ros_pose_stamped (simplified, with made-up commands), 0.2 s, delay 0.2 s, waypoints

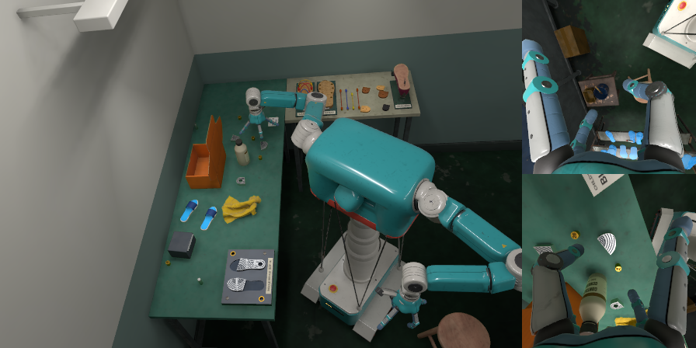R -77 -649 137, 1 -1 -100, 63 78 0, 90, tips 0 -52 123, 93 0 111, 0 52 123, -95 0 110. L 360 349 187, 19 4 -98, -35 -93 -10, 56, tips 0 35 123, 96 0 109, 0 -35 123, -93 0 111. Base. Camera 916 466 1598, -41 -49 -77, -64 76 -14
right_pose: {position: {x: -0.0774, y: -0.6489, z: 0.1367}, orientation: {x: 0.333, y: 0.943, z: -0.001, w: 0.004}}
right_gripper: {position: 0.0905}
right_thumb: {thumb_x: 0.0000, thumb_y: -0.0520, thumb_z: 0.1230}
right_index: {index_x: 0.0934, index_y: 0.0000, index_z: 0.1111}
right_middle: {middle_x: 0.0000, middle_y: 0.0519, middle_z: 0.1232}
right_ring: {ring_x: -0.0948, ring_y: 0.0000, ring_z: 0.1098}
left_pose: {position: {x: 0.3602, y: 0.3494, z: 0.1869}, orientation: {x: -0.979, y: 0.182, z: -0.088, w: 0.037}}
left_gripper: {position: 0.0559}
left_thumb: {thumb_x: 0.0000, thumb_y: 0.0347, thumb_z: 0.1234}
left_index: {index_x: 0.0961, index_y: 0.0000, index_z: 0.1087}
left_middle: {middle_x: 0.0000, middle_y: -0.0346, middle_z: 0.1233}
left_ring: {ring_x: -0.0931, ring_y: 0.0000, ring_z: 0.1113}
base: {forward: 0.0000, left: 0.0000, turn_left: 0.000}

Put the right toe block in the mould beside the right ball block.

right_pose: {position: {x: -0.0861, y: -0.6512, z: 0.0652}, orientation: {x: 0.333, y: 0.943, z: -0.003, w: 0.005}}
right_gripper: {position: 0.0904}
right_thumb: {thumb_x: 0.0000, thumb_y: -0.0521, thumb_z: 0.1230}
right_index: {index_x: 0.0962, index_y: 0.0000, index_z: 0.1083}
right_middle: {middle_x: 0.0000, middle_y: 0.0522, middle_z: 0.1229}
right_ring: {ring_x: -0.0969, ring_y: 0.0000, ring_z: 0.1078}
left_pose: {position: {x: 0.3603, y: 0.3495, z: 0.1868}, orientation: {x: -0.979, y: 0.182, z: -0.089, w: 0.037}}
left_gripper: {position: 0.0548}
left_index: {index_x: 0.0956, index_y: 0.0000, index_z: 0.1093}
left_middle: {middle_x: 0.0000, middle_y: -0.0347, middle_z: 0.1234}
left_ring: {ring_x: -0.0960, ring_y: 0.0000, ring_z: 0.1081}
base: {forward: 0.0003, left: 0.0000, turn_left: 0.000}
